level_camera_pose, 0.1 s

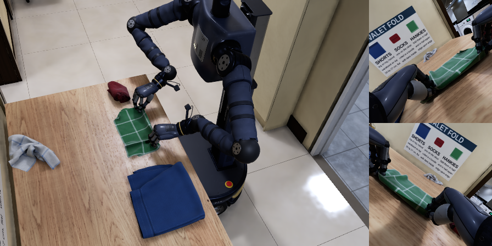R -133 1222 1179, -32 88 -34, -73 -46 -51, 0, tips 13 40 124, 22 48 125, 3 48 125, -12 47 122, -28 49 109. L -59 1221 999, -48 88 2, 87 47 16, 0, tips 14 -38 125, 22 -51 126, 5 -50 126, -13 -47 122, -27 -49 109. Base. Camera 2046, 5 74 67, 100 -6 0
R467806545468588466427454449000t500500500i500500500m500500500r500500500l500500500 L485805500452588502587547516000t500500500i500500500m500500500r500500500l500500500 B500500500

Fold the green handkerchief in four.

Rt503511494i499499498m500505499r499507501l500508501 Lt503485492i498504497m499496498r500491500l498491501
